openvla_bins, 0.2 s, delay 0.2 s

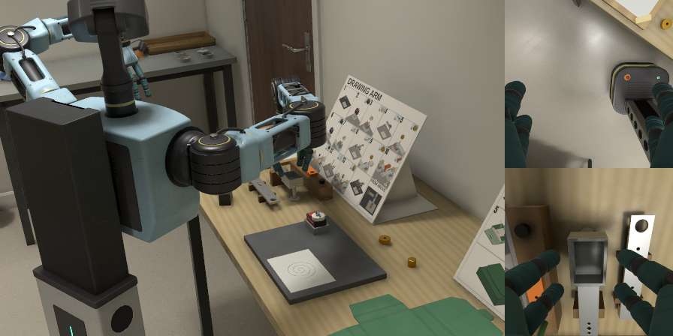R 104 -3 1815, 8 91 40, -94 20 -27, 52, tips 19 -34 131, 19 35 131, -19 33 131, -19 -33 131. L -358 -219 1906, 8 91 40, 77 20 -61, 112, tips 19 66 131, 19 -66 131, -19 -66 131, -19 66 131. Base. Camera 830, -8 -91 -40

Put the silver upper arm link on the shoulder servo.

129 134 130 128 128 128 118 128 128 128 128 128 128 128 128 128 128 128 128 128 128 128 128 128 128 255 128 128 128 128 128 128 128 128 128 128 128 128 128 128 128
